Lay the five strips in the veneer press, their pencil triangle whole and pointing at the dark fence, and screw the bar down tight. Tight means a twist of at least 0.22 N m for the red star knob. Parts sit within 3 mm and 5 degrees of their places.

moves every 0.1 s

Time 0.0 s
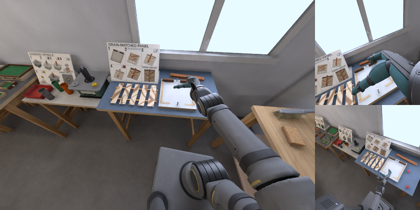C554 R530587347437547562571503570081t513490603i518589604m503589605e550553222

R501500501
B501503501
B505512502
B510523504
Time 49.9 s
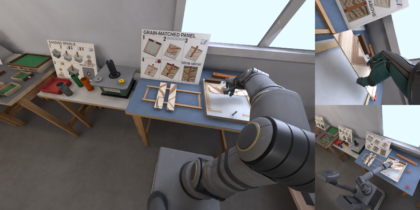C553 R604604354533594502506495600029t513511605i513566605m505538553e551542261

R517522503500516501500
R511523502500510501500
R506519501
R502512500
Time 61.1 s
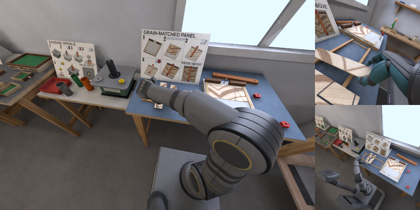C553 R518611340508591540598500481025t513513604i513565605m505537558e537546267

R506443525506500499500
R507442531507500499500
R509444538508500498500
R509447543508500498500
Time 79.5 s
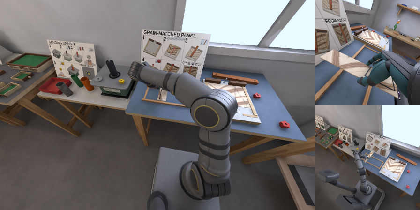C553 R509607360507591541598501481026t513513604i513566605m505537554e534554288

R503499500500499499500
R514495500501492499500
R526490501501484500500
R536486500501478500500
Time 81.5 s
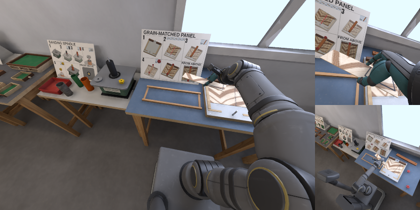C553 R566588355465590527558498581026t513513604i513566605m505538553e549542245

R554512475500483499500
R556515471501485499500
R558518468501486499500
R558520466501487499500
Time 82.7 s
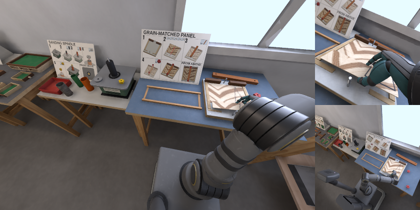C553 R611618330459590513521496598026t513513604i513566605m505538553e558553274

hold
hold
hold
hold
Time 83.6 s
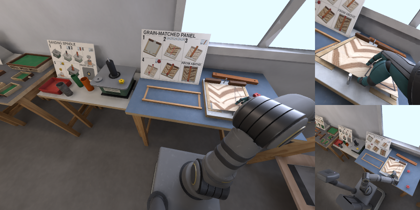C553 R611612331459590512519496598026t513513604i513566605m505538553e559546276

R498505502500499499500t502518497
R497506502
R496506502
R496503501
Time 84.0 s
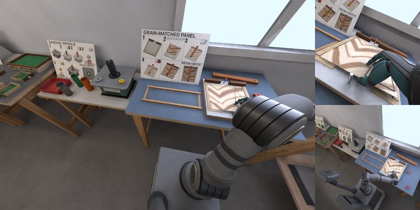C553 R610614332459591512518496598026t513513604i513566605m505538553e558546276

R496502501t502513498i501487498
Rt500504500i500496500
Rt500499500i500501500
Rt500499500
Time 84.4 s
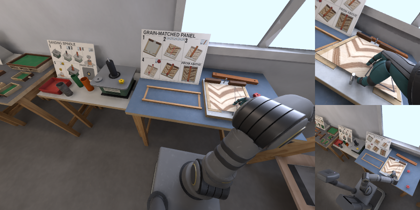C553 R609615332459591512518496598028t512512605i512567605m505538553e558546275

Rt501498500i501501500
Rt501498500i501502500
Rt500494500i500505500m500500501
Rt500495500m500499505
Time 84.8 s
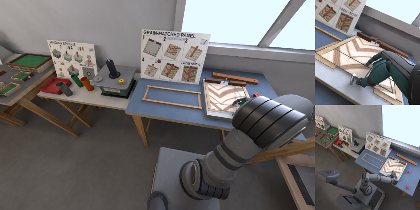C553 R609615332459591511518496598031t513510605i513569605m505538553e558546275

Rt500497500m500500505
Ri500501500m500500505
R500499501m500500505
R501499503503500500500
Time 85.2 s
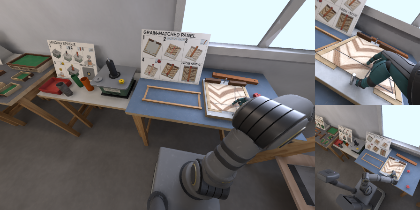C553 R609615332459591511518496598036t513506605i513573605m505537559e558546275

R502498506507500499500
R503498509509500499500m500500501
R503498509510500498500
R503498507
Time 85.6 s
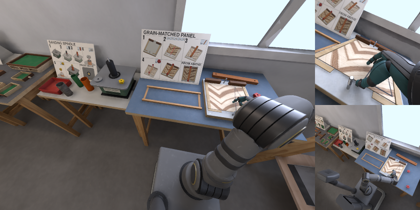C553 R610614334460590519518487598036t513506605i513573605m505537562e559546276

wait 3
Rt499501500
hold
hold
R499490498
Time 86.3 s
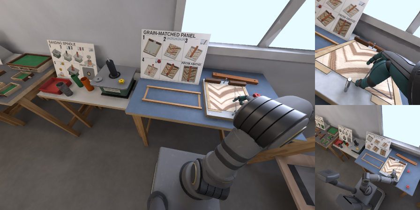C553 R610614335461589522518484597037t513506605i513573605m505537562e559546276

R499479496t498501500
R498466496t499500500
R498459499500501498500t500497500i500503500
R496462508499502494500t501491500i500509500
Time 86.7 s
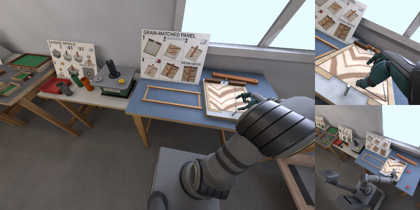C553 R610605334462590522518484597037t512506605i513573605m505537562e557544270

R493470518498503489500t501486499i500513499
R490479528497504485500t500486498i500513498
R489485533497506482500
R488488536496506481500t500495499
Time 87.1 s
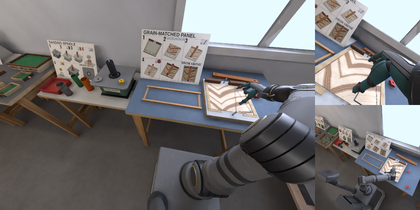C553 R607597342476595520520484597059t513491603i513588604m505537562e554542262

R488489537496506480500
R487490538497506480500
R488490537497506480500
R491493527499504486500
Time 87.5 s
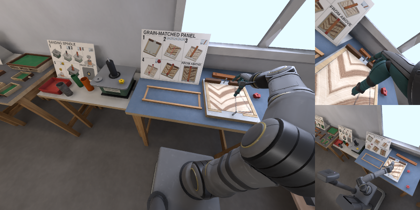C553 R604594353499599516523484596061t513489603i513589604m505537562e552542260

R495495515500502492500
R498498506500501497500
hold
hold
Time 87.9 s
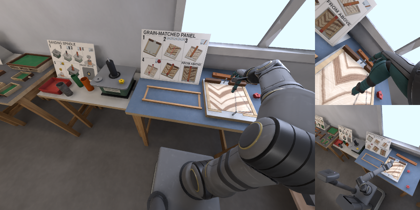C553 R603593357506599516524483596061t513489603i513589604m505537562e552542260

hold
hold
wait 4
B500496500
B501486500
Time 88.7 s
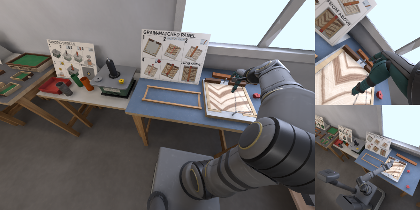C553 R604593357506599516524483596061t513489603i513589604m505537562e552542260

B503472500
B504460500
B505450500
B505443500
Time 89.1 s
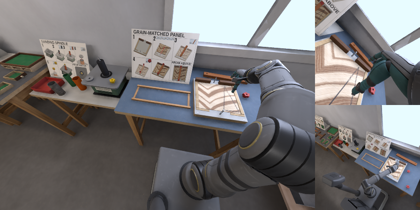C555 R604598355506599516524483596061t513489603i513589604m505537562e550547258

B505439500
B505440500
B505445500
B505452500
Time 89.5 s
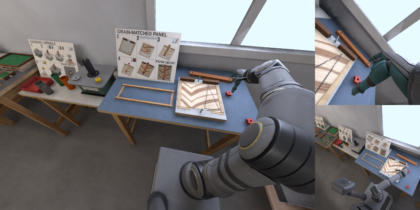C554 R602596356506599516524483596061t513489603i513589604m505537562e548545259

B504462500
B502475500
B501489500
hold
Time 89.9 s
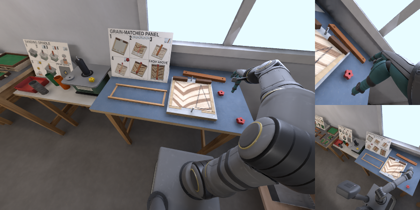C553 R600596359506599516525483595061t513489603i513589604m505537562e548545262

hold
hold
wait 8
Rm500500501
Ri502500500m500500508
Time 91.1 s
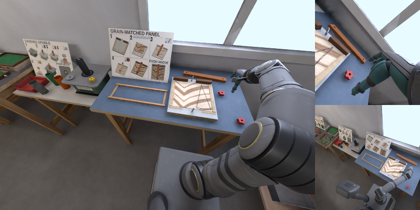C553 R601596359506599516525483595061t513489603i513589604m505537562e549545262

Ri505500501m499508526
Ri506500500m499532539
Ri505500500m500545534
Rm501543518
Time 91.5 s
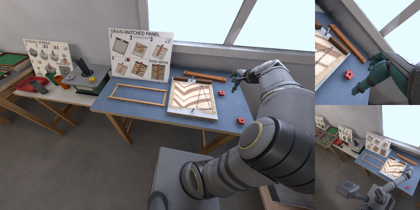C553 R601596359506599516525483595069t513489603i518589604m504552596e549545262

hold
Ri501503499m501513500
hold
hold
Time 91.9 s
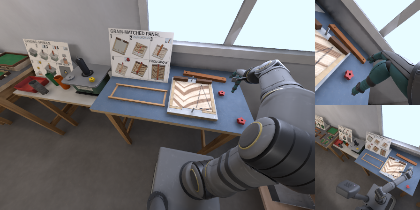C553 R601596359506599516525483595081t513489603i520587605m505588606e549545262

hold
hold
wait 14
R485504516498505496500t500504501i500499500m500499500
R470508533497510493500t500512502i500493501m500494500
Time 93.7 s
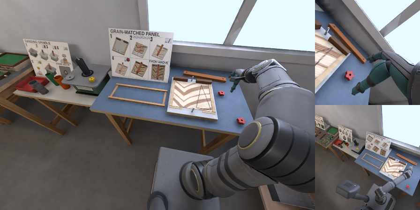C553 R599597361509599514527484595081t513491603i520586605m505589605e549545263

R460510548497512489500t500517501i500489500m500489499
R461511554498511488500m500489500
R469511559499507488500t500505500m500488500
R478511562499502488500t500503500m500495500
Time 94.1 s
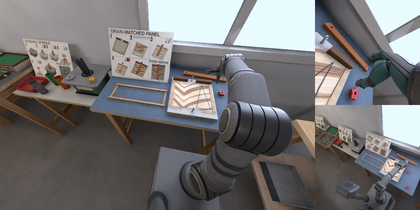C553 R589600376521597510535483592058t513506604i520575605m505577605e544547274

R487513562498498489500i500496500m500495500
R494515561498496490500t500506500i500498500m500501500
R499519555498496492500t500501500i500497500m500498500
R500522549499497493500t500503500i500498500m500498500
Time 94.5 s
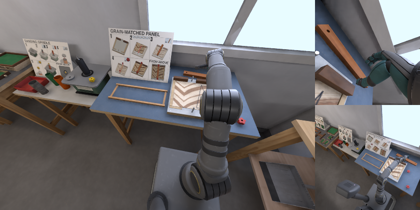C553 R586604395532594507531482593052t513509605i520573605m505574605e541556292

R500524542t500498500m500498500
R501525536500499497500
R501523524
R501519513
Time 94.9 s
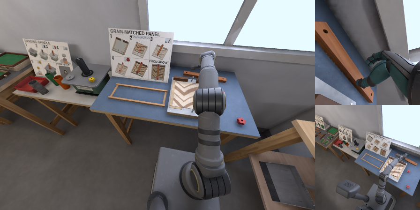C553 R586613408536593507529482594052t513507605i520572605m505572605e541566304

R501511504
hold
hold
R501500500
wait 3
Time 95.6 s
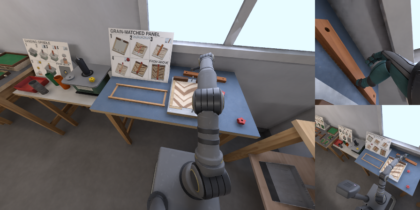C553 R586615409536593507529481594052t513507605i520572605m505572605e541568305

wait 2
R501508500
R501515499
R501520499500501499500
R500519499t500502500i500497500m500497500
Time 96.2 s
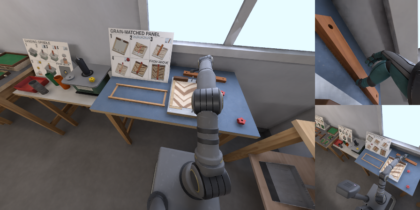C553 R586619409536593507529481594052t513507605i520572605m505572605e541568306

R500515500t500504500i500495500m500495500
R500509500m500495500
R501504500t500504500i500495500m500495500
Rt500504500i500495500m500495500
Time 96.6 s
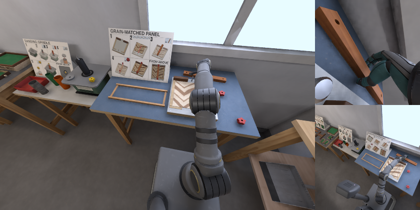C553 R586622409537593507529481594044t513510605i520567605m505567605e540569307

Rt500504500i500495500m500495500
Rt500504500i500495500m500495500
Rt500504500i500495500m500498500
Rt500505500i500495500m500501500
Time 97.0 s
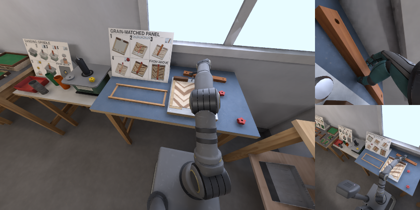C553 R586623409537593507529481594035t513514605i520561605m505562605e540569307

Rt500505499i500498499m500497499
Rt501515497i499494499m500492498
R500500500t502524493i499488497m500487496
R500499499t502527492i499487497m499487496
R500492497t503527491i499485496m499486495
R499484493
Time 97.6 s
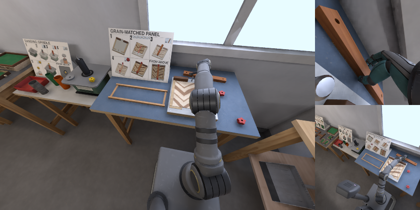C553 R586623409537593507529481594031t513517604i520560605m505561605e540569306

R498471486
R496462479
R496455474
R495455473
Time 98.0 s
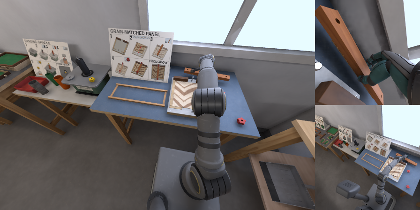C553 R585612403537593507529481594031t513517604i520560605m505561605e539562300

R497466479500500501500
hold
hold
R500498499500500500500
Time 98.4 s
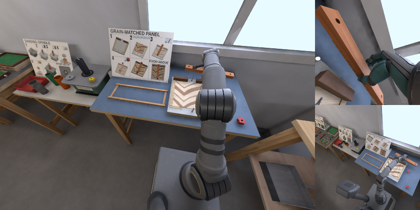C553 R584603398537593508529481594031t513517604i520560605m505561605e539557294

hold
hold
R496499494500492500500
R491498487499484500500
R487497482500478500500
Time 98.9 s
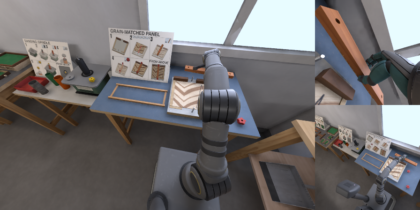C553 R582599400536593510521481596031t513517604i520560605m505561605e541551294

R485497479500476500500
R485497479500475500500
R485497479499475500500
R485497480499475499500
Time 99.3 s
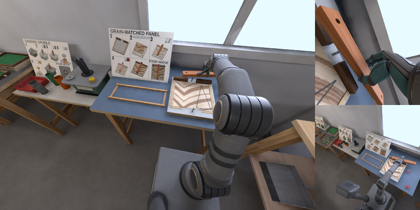C553 R577603390532593519495481598031t513517604i520560605m505561605e546549281

R485496480500475499500
R485496480500475500500t501527492i498485496
R485496480500475500500
R485497480500475500500
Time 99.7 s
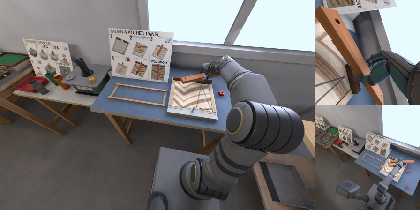C553 R572602384527592527468482593031t513517604i520560605m505560605e549547273

R485497481500475500500
R485497481500475500500
R486497481500475500500
R486498480499475501500
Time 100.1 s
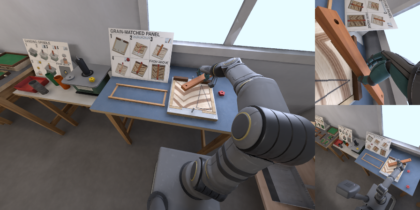C553 R566601377519592534443482580031t513516604i520559605m505560605e550546270

R486498480499474501500
R486497481499474500500
R486497481499475500500
R486497481499475500500
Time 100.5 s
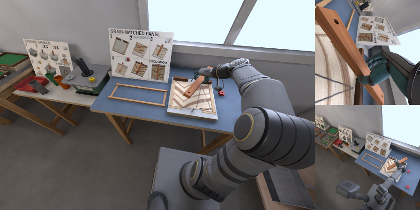C553 R561601371509592537422483561031t513516604i520559605m505560605e550546269

R486498481499475500500
R487499482499476500500
R488500483499477500500
R490502486499480500500
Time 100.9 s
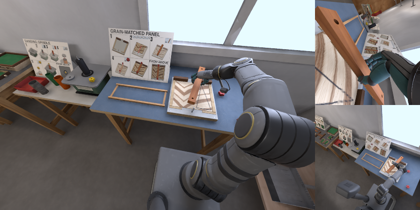C553 R556600365499593538409484538031t513516604i520559605m505560605e551546270

R492504489499483500500
R494506492499486500500
R496508494500488501500
R498509496500492500500
